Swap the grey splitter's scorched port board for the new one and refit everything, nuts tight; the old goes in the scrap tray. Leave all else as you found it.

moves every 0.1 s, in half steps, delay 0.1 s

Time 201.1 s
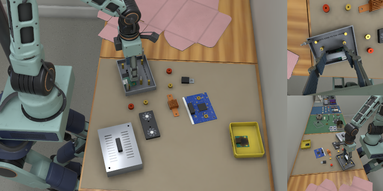C555 R482774477500600500526500403060e419648451

R500494500
hold
hold
R501514502
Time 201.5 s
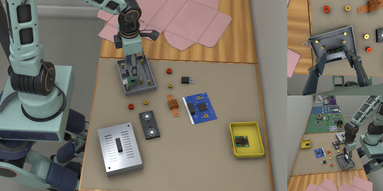C555 R482773477500600500526500403060e419648451

R502526503
R501526504
R501516502
R500510500
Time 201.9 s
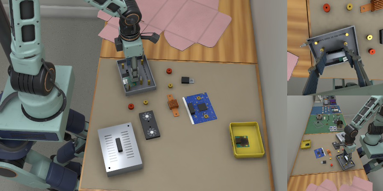C555 R482778478500600500526500403060e421649456

R500512500
R498516501
R498518501
hold
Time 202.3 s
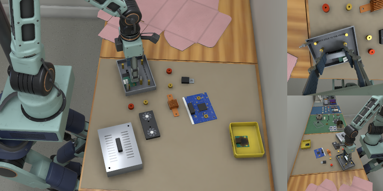C555 R483778478500600498526498403060e421649458

hold
R497504502
R497490502
R498476501
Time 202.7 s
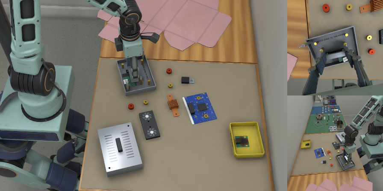C555 R482777478500600500526500403060e420649455

R500470500
R500482500
hold
hold
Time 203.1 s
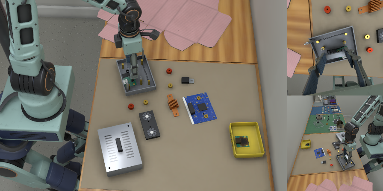C555 R482773478500600500526500403060e419648451

R499514498
R496526498
R496524498
R499516498
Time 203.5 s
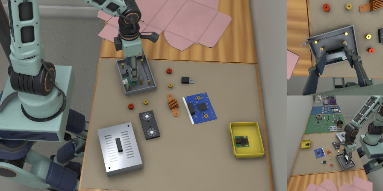C555 R482777477500600500526500403060e420649454

R500512500
R498512501
R498514501
R498516501
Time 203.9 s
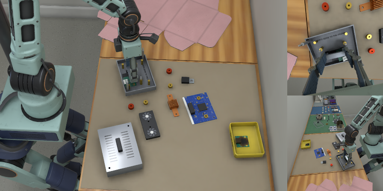C555 R482778477500600499526499403060e421649456

R498518501
hold
hold
R498502501
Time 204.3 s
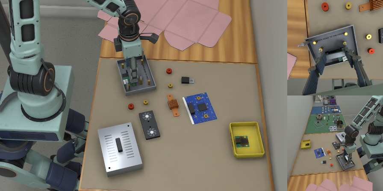C555 R482778477501600498526498403060e421649457

R498488501
R498476501
R500472500
R500482500
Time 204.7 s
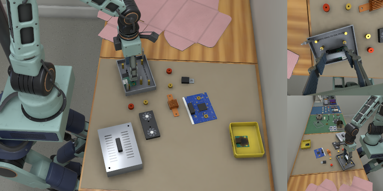C555 R482774477500600500526500403060e419648451

hold
hold
hold
R503514500
R504526499e508508541
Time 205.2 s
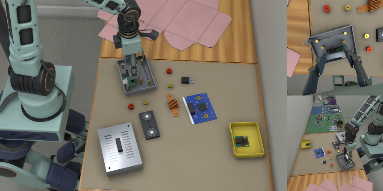C555 R482774477500600500526500403060e420648451

R504526499
R502516499
R500512500
R500512500
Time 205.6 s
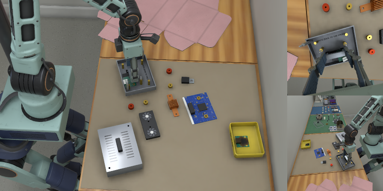C555 R482778477500600500526500403060e421649457

R500514500
R498516501
hold
hold
